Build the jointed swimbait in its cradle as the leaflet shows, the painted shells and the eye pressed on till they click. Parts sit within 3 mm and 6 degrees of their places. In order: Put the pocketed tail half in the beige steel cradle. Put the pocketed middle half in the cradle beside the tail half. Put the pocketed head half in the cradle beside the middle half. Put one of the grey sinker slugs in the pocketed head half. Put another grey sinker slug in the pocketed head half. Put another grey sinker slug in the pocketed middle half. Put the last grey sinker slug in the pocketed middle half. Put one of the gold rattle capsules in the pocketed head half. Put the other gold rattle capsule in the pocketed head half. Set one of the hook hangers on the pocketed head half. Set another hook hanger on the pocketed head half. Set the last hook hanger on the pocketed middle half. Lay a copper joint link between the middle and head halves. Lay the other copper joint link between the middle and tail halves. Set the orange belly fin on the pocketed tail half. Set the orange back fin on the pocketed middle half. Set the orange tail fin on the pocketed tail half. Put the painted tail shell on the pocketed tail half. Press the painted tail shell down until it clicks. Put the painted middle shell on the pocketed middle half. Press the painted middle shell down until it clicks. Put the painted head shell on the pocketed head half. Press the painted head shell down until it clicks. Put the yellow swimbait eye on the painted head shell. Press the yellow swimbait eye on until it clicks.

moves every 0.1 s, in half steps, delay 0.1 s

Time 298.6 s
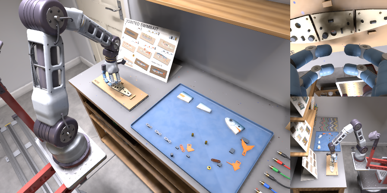C546 R434682458482597487560501420018t519483631i518517631m482516630r482484631e414557403

R567496399497506500500
R569500398499506499500
R568502396499504499500
R569500395499504499500
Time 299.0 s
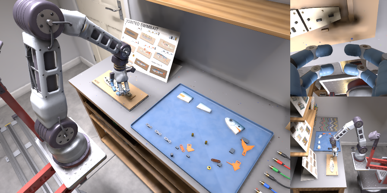C546 R450680434481597488556501417017t519484631i518517631m482516630r482484631e417554391

R569500395497506500500
R569500395497506500500
R569502395499504499500
R569500395499504499500
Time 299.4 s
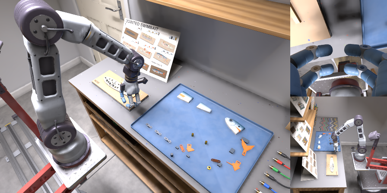C546 R464680411480597488552501415017t519484631i518517631m482516630r482484631e420553383

R570500396497506500500
R570502396497506500500
R569502395499504499500
R569500395499504499500
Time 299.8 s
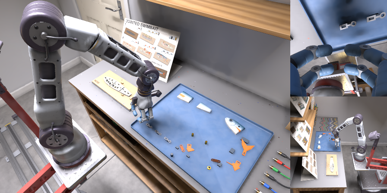C546 R479680389479597489549501413017t519484631i518517631m482516630r482484631e426553376

R570500396497506500500
R570500396497506500500
R569502398497504500500
R567502399499504499500
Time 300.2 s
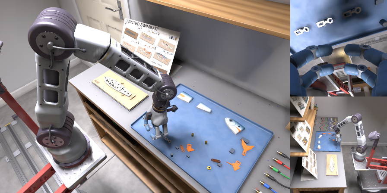C546 R494680366478597490545501411017t519484631i518517631m482516630r482484631e435556369

R560514412499504499500
R546530432
R530542459497502500500
R515540481
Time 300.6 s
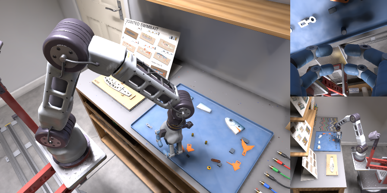C546 R505684350478597490543501410017t519484631i518517631m482516630r482484631e446561361

R504530496
hold
R500502500
hold
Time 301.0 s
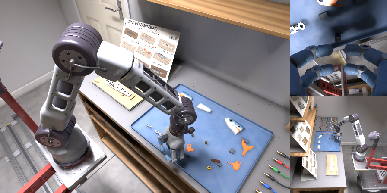C546 R506689348478597490542500409017t519484631i518517631m482516630r482484631e451564360

hold
R501510501
R501524501
R501530501
R501526501
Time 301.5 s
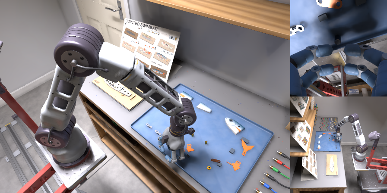C546 R506690348478597489542500409017t519484631i518517631m482516630r482484631e452565360

R500518500
R499508501501500499500
R500502500
hold
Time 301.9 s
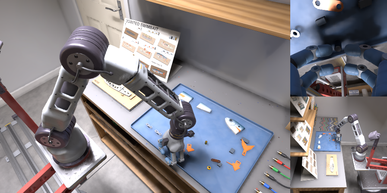C546 R506695348478597490542500409017t519484631i518517631m482516630r482484631e454566360

Ri500499499
Rt500504499i500495499m500496500r500504500
Rt500505500m500495500r500505500
Rt500505500i500495500r500505500
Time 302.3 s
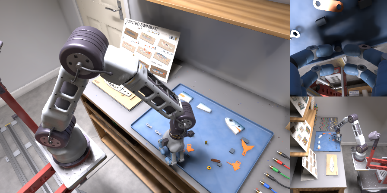C546 R506695348479597490542500409013t519486631i518515630m482515630r482485631e454566360

Rt500504500i500495500m500495500r500505500
Rt500503500i500495500m500495500r500505500
Rt500498500i500501500m500495500r500505500
Ri500500499m500495500r500505500
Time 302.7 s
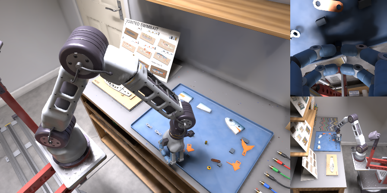C546 R506695348479597490542500409006t519489631i518511631m482509631r482491631e454566360

Rt500501499i500498499m500499500r500501500
Rt500504498i500495498m500497498r500503497
Rt500506497i500492497m500495496r500506496
Rt500504498i500493497m500496497r500504497
Rt500505498i500492496m500496497r500505497
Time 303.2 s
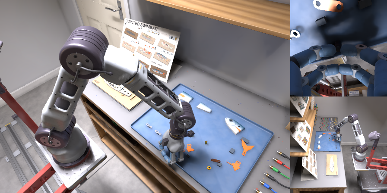C546 R506695348479597490542500409006t519489631i518511631m482507630r482494630e454566360

Rm500495497
Rt500506497i500491495m500494497r500506497
hold
R500488500
R500468500
R492444512
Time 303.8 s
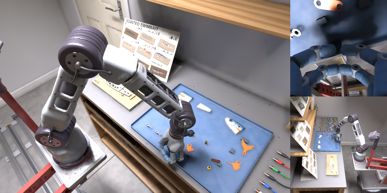C546 R506693348479597490542500409006t519489631i518511631m482506629r482494630e454566360

R481426529499504501500
R463436557499508501500
R446468586501512501500
R434490602501514501500
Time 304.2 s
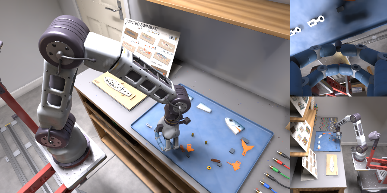C546 R501680357478597490539499408006t519489631i518511631m482506629r482494630e443560363

R431496605501516501500
R432500606501516501500
R432500606500516500500
R432500606500516500500i500490494m500494496r500506496
